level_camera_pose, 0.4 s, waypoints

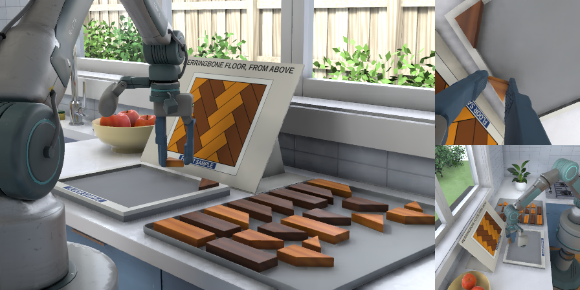R -116 323 1415, 0 100 -1, -100 0 6, 38. Base. Camera 379, 0 20 98, 100 1 0
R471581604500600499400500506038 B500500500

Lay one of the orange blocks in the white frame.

R471581604499600500400499506034 B500499500
